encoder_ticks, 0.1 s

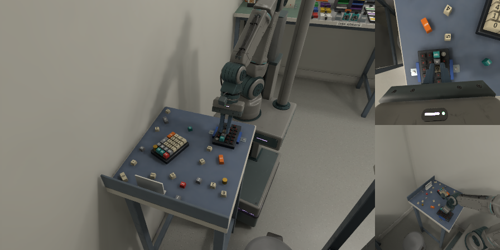R joints 24 -14 23 141 14 35 -19, 381 20 895, 31 4 -95, 15 -99 1, 14. Torso joints 363. Base. Camera 1063 278 1563, -63 -40 -66, -50 87 -4
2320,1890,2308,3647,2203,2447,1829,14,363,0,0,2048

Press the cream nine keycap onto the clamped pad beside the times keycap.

2319,1886,2306,3641,2202,2460,1830,0,362,0,0,2048
